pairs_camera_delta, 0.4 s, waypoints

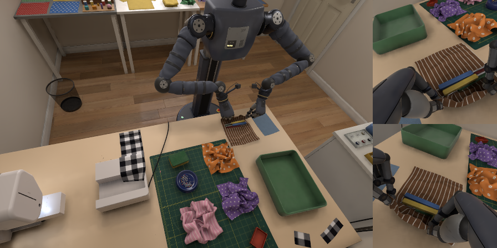R 277 -46 1151, 28 38 88, 24 86 -44, 0, tips 14 39 126, 17 50 125, 6 45 64, -10 43 57, -22 42 51. L 390 -51 1162, -48 48 73, -17 -87 46, 0, tips 15 -40 125, 16 -53 126, 6 -45 63, -10 -43 56, -22 -42 51. Base. Camera 1677, 8 -58 -81

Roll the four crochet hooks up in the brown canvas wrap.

R: position x=+0 y=+2 z=-1 rotation rx=+0.2 ry=-0.1 rz=+0.0 thumb thumb_x=+2 thumb_y=+13 thumb_z=-4 index index_x=+1 index_y=-9 index_z=-4 middle middle_x=+0 middle_y=+0 middle_z=+0 ring ring_x=+0 ring_y=+0 ring_z=+0 little little_x=+0 little_y=+0 little_z=+0 | L: position x=+0 y=+0 z=-2 rotation rx=+0.8 ry=-0.3 rz=-0.5 thumb thumb_x=+2 thumb_y=-21 thumb_z=-8 index index_x=+4 index_y=+20 index_z=-8 middle middle_x=+0 middle_y=+1 middle_z=+1 ring ring_x=+0 ring_y=+1 ring_z=+0 little little_x=+0 little_y=+0 little_z=+0 | base forward=+0 left=+0 turn_left=+0.0
